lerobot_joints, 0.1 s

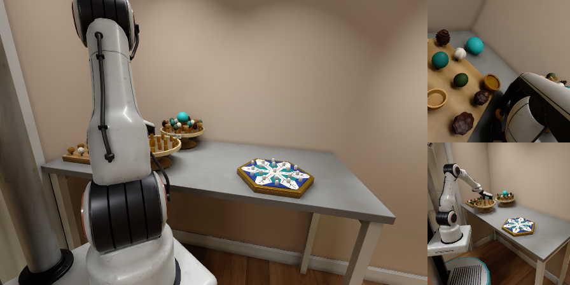R joints -69 23 101 -57 38 57, 364 591 3, 8 -5 -100, 80 60 4, 11, tips 24 42 155, 25 88 157, 9 62 105, -14 58 94, -30 56 85. Torso joints 360. Base. Camera -46 -300 361, 68 66 -32, 70 -71 3
{"j1.pos": -69.4, "j2.pos": 23.5, "j3.pos": 100.7, "j4.pos": -57.3, "j5.pos": 37.5, "j6.pos": 57.1, "grip.pos": 8, "thumb_x.pos": 24.5, "thumb_y.pos": 42.1, "thumb_z.pos": 155.1, "index_x.pos": 24.8, "index_y.pos": 87.9, "index_z.pos": 156.9, "middle_x.pos": 9.1, "middle_y.pos": 61.8, "middle_z.pos": 104.9, "ring_x.pos": -14.1, "ring_y.pos": 57.6, "ring_z.pos": 93.8, "little_x.pos": -30.5, "little_y.pos": 55.8, "little_z.pos": 84.9, "t1.pos": 359.6, "forward.pos": 0.0, "left.pos": 0.0, "turn_left.pos": 0.0}

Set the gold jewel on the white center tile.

{"j1.pos": -69.4, "j2.pos": 23.4, "j3.pos": 100.7, "j4.pos": -57.3, "j5.pos": 37.5, "j6.pos": 57.1, "grip.pos": 8, "thumb_x.pos": 24.5, "thumb_y.pos": 42.7, "thumb_z.pos": 154.5, "index_x.pos": 24.8, "index_y.pos": 86.4, "index_z.pos": 155.4, "middle_x.pos": 9.0, "middle_y.pos": 61.9, "middle_z.pos": 105.1, "ring_x.pos": -14.1, "ring_y.pos": 57.6, "ring_z.pos": 93.3, "little_x.pos": -29.9, "little_y.pos": 55.9, "little_z.pos": 84.5, "t1.pos": 359.6, "forward.pos": -0.2, "left.pos": 0.0, "turn_left.pos": 0.0}
